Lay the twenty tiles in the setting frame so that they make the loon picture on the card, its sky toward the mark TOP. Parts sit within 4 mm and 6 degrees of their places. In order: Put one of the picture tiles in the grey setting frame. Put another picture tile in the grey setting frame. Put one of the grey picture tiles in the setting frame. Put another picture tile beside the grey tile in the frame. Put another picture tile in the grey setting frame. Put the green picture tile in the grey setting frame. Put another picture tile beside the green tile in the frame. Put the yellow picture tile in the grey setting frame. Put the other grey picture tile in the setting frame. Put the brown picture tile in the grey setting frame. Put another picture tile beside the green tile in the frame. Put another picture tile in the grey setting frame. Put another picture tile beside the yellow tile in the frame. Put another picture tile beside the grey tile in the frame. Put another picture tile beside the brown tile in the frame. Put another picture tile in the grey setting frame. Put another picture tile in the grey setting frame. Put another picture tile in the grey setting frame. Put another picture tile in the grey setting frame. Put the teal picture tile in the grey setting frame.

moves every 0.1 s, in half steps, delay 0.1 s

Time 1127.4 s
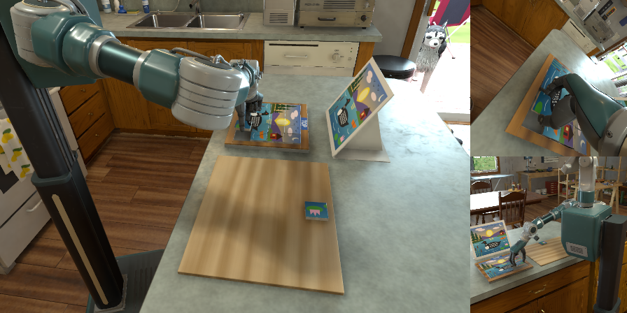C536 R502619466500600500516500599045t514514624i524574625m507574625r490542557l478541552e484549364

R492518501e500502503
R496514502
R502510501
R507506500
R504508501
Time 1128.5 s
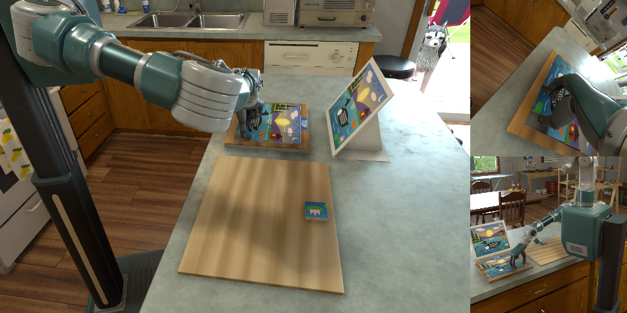C536 R502624465500600500515500599045t514514624i524574625m507574625r490542557l478541552e484551365

R494494498515500497500i500501500m500501500
R492490497524500496500t500499500i500502500m500502500
R494492498522502497500t500499500i500503500m500503500
R495494504517502498500t500497500i500503500m500503500
R498498516508500499500t500496500i500507500m500507500r500498502l500499502
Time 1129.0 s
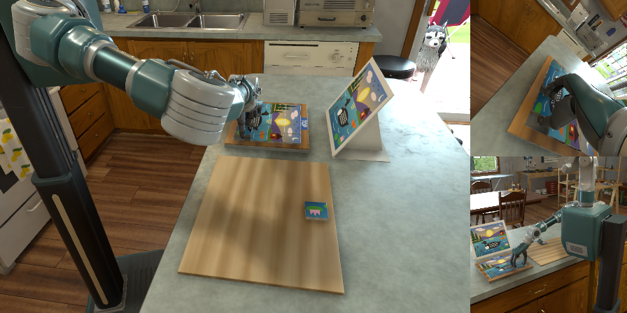C536 R502623465502599514515486598050t514511624i524576625m507576626r490542557l478541552e481553359

R500500526t501499500r501497504l501497503
R501500528r500499506l501498505
R500500526l500500504
R499500517t500502500r500500503l500500502
Rr500500502l500500502
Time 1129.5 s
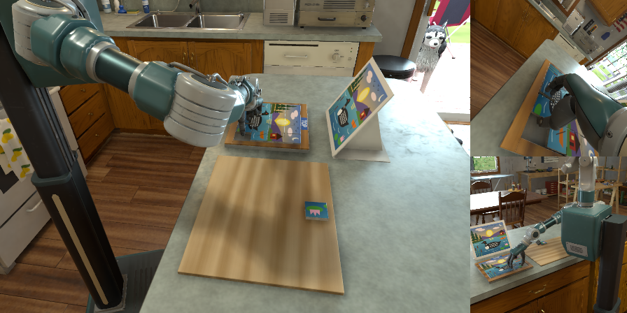C536 R502623470503598517515482597059t515509624i524583625m507583626r490540563l479539556e482555362

R498498503r500500502
R498498503r500500502l501500502
hold
R498500503r500500501l500500501
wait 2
R497496498
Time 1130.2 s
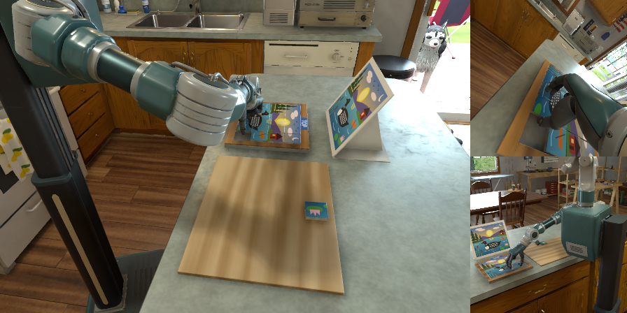C536 R503623471503598517515482597058t515510624i524583625m507583626r490540566l479539559e482555363

R496492495
R500480490494504501500
R505470484489508501500
R514472465489518501500
R522484441488530503500
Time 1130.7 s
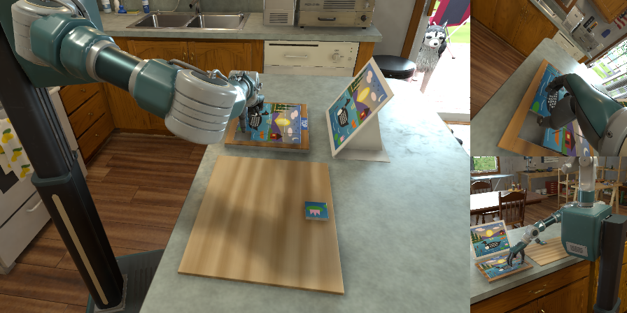C536 R503619469503599514518486597058t515510624i524583625m507583626r490540566l478539560e482553361

R535494408488544503500e468484443
R547498387488554503500e458484433
R554500375488560506500e452484431
R554500375490562507500
R554498375492562504500
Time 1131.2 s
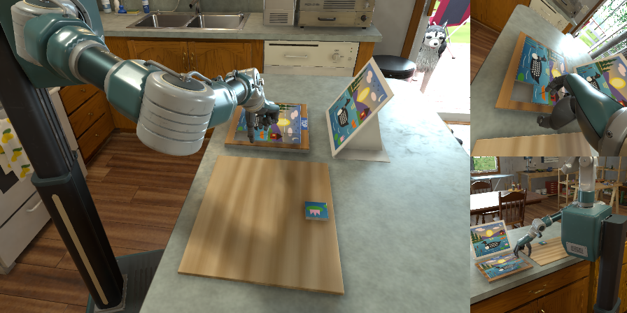C536 R513618445502600503554496584058t515510624i524583625m507583626r490540566l478539560e474549347

R552500373496562502500
R553500372498562499500
R553500372498562499500
R552500373498562499500e465486470
R554500375498562499500
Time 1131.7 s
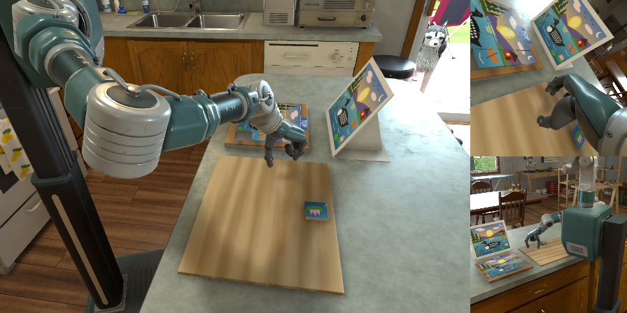C536 R527618412500600501590500544058t515510624i524583625m507583626r490540566l478539560e461547334

R549500384498558499500
R542502396498552499500
R532504416498540499500
R524504440498530499500
R514504463497518500500
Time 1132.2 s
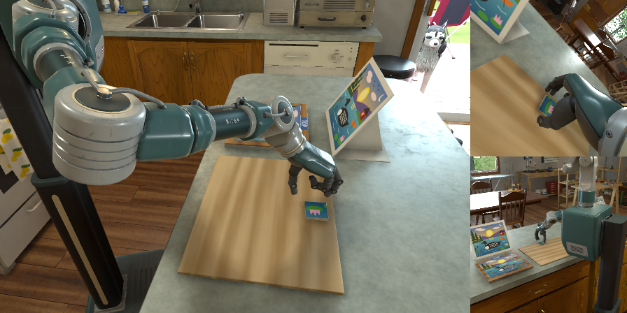C536 R540618384500600501600500498058t515510624i524583625m507583626r490540566l478539560e455546330

R507504480497512500500
R503502492
hold
hold
R496498502
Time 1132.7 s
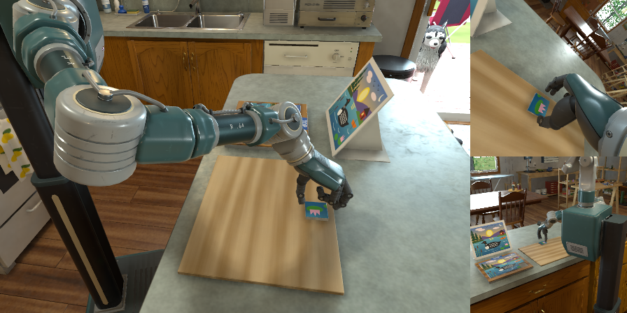C536 R542619378500600499599500488058t515510624i524583625m507583626r490540566l478539560e455546330

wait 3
R498512503501500498500
R496524505
R495530504
R496526502
R497520500
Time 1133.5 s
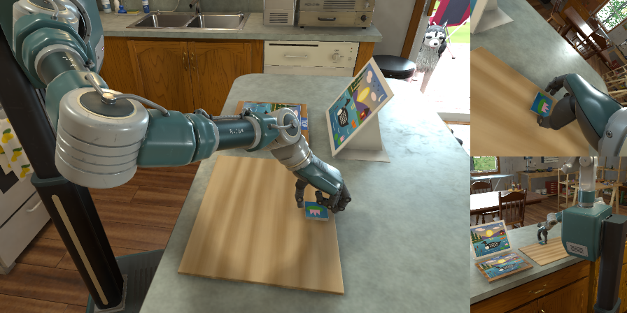C536 R542623378500600500599500488058t515510624i524583625m507583626r490540566l478539560e456548331

R497512500
hold
hold
Rt500506500i500494500m500494500
Rt500511500i500489500m500489500
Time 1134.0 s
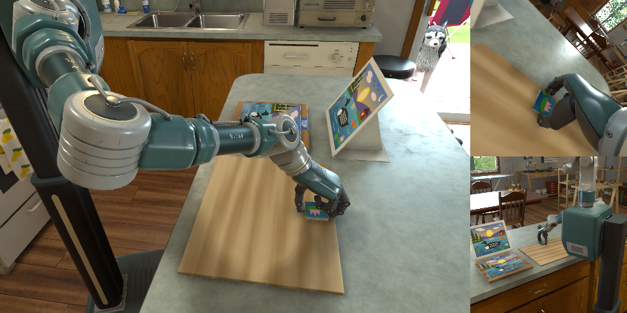C536 R542626378501600500599499488058t515510624i524583625m507583625r490540566l478539560e456549331

R496504502t500512500i500488500m500488500
Rt500501500i499499500m499500500
Rt501505499i499500499m500500499r500500499l501500499
Rt501508499m500499499r500500497l501500497
R496500502i500498500
R497494500t501509499i500496500m500496499r500500497l501500497
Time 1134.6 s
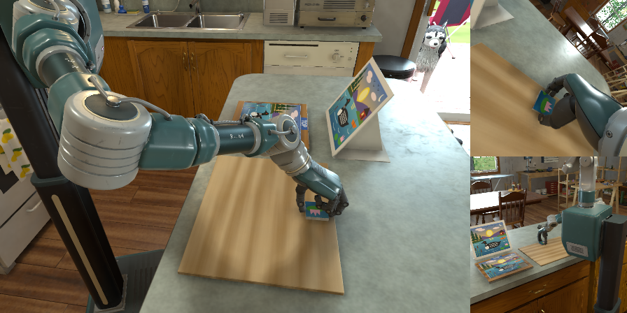C536 R542626378501600500599499488047t515515624i524577625m506577625r490540565l479539558e456549331

R497486500t501508499i500495500m500495499r500500497l501500497
R496474502
R495466506500498500500r500500497l500500498
R492464514501494506500e500484497
R485470529501484508500e503484500
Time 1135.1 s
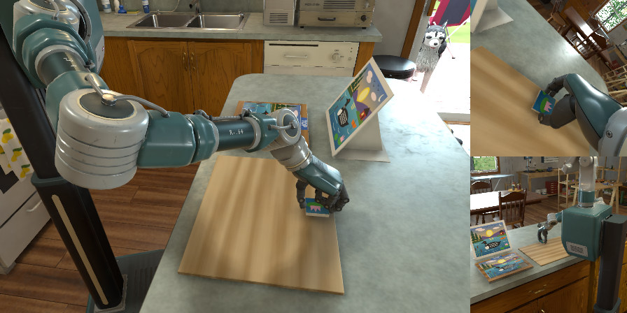C536 R542622378500600500599500488046t515516624i524577626m507577625r490540560l479539554e455547330

R474478550501472508500t500508499r500501498l500501499e504488501
R457490575500458507500e506492502
R442494604498442509500
R432498622498432509500r499501499l500501499
R430498628498428509500
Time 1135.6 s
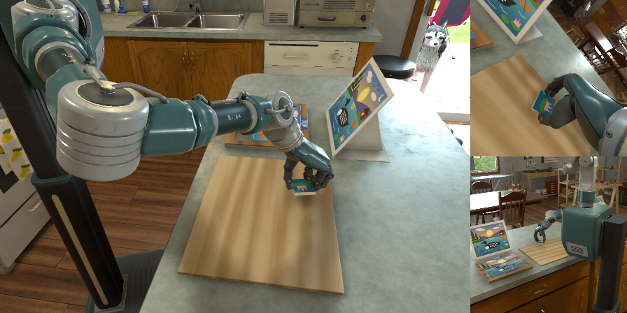C536 R534618393494600498598507517046t515516624i524577626m507577625r490540558l479540553e457545331

R430500628500428507500
R431498626499426504500r500502499l500501499
R429500625500428503500e545508543
R429498625502428501500e551506552
R430500620502430501500e553506559
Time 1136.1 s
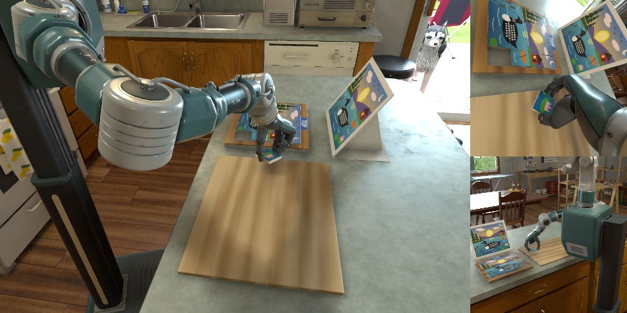C536 R517618424492599491568512572046t515516624i524577626m507577625r490543557l478542551e467547339

R435500611502436501500e551508562
R446500593502448501500
R459500572500460500500
R471500548500472500500
R480500530502482501500
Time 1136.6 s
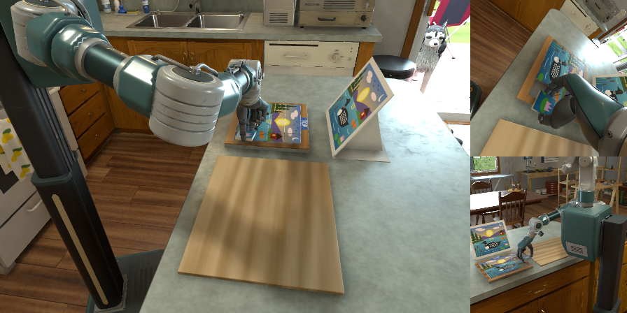C536 R503618448497599489527511596046t515516624i524577626m507577625r490543556l478542551e479549354

R488500516503490500500
R494500508
hold
hold
hold
hold
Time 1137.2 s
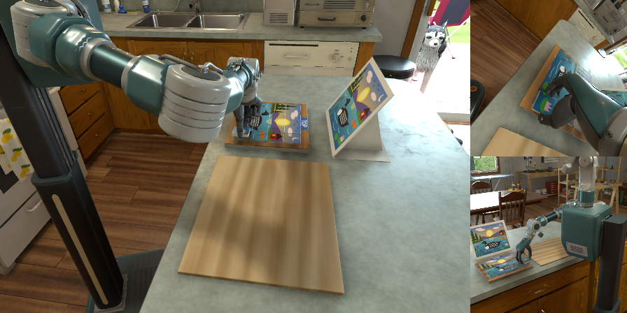C536 R500618454498599490515511598046t515516624i524577626m507577625r490543556l478542551e481550357

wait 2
R495508504
R494514505497500500500
R494518505
R498514503
R502510501
R506506499
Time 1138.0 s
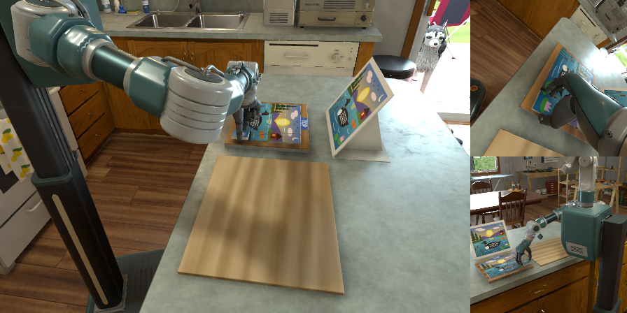C536 R500621454498599488515512598046t515516624i524577626m507577625r490543556l478542551e481551358

R504508501
R500512500
hold
R496502502
hold
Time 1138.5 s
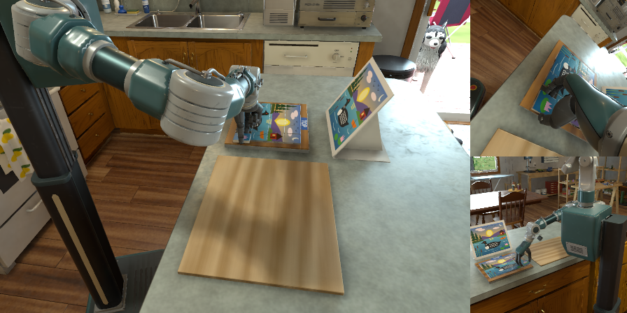C536 R501624454498599488515512598046t515516624i524577626m507576625r490543556l478542551e481552359

hold
R499500502503500500500t500504500i500498500m500498500
R497498500507500498500t500501500i500501500m500501500
R495496496518500496500t500499500
R491492495526500495500t500499500i500502500m500502500
R491490495529500495500t500498500i500502500m500502500
